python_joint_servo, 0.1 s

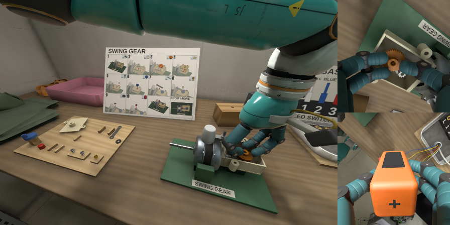R joints 89 100 -58 125 -67 96 -83, 335 -332 327, -1 0 -100, 67 -74 0, 36, tips 0 -26 145, 12 26 146, -12 26 146. L joints 91 6 -79 75 -102 83 -163, 383 -148 71, 1 0 -100, -33 94 0, 13, tips 0 16 129, 12 -15 131, -12 -12 131. Torso joints 473. Base. Head 5 32. Camera 197 8 287, 84 8 -53, 9 -100 0
right.servo_j([1.561, 1.747, -1.007, 2.174, -1.164, 1.681, -1.456])
right.gripper.move(0.036)
right.move_thumb(0.000, -0.026, 0.145)
right.move_index(0.012, 0.026, 0.146)
right.move_middle(-0.012, 0.026, 0.146)
left.servo_j([1.586, 0.099, -1.386, 1.306, -1.783, 1.440, -2.845])
left.gripper.move(0.013)
left.move_thumb(0.000, 0.016, 0.129)
left.move_index(0.012, -0.015, 0.131)
left.move_middle(-0.012, -0.012, 0.131)
torso.move(0.473)
base.move(0.000, 0.000, 0.000)
head.move(0.094, 0.560)

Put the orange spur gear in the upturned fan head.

right.servo_j([1.563, 1.747, -1.006, 2.173, -1.162, 1.684, -1.455])
right.gripper.move(0.021)
right.move_thumb(0.000, 0.004, 0.132)
right.move_index(0.012, 0.002, 0.137)
right.move_middle(-0.012, 0.001, 0.137)
left.servo_j([1.595, 0.107, -1.379, 1.320, -1.774, 1.450, -2.840])
left.gripper.move(0.023)
left.move_thumb(0.000, 0.022, 0.129)
left.move_index(0.012, -0.023, 0.132)
left.move_middle(-0.012, -0.021, 0.131)
head.move(0.092, 0.559)
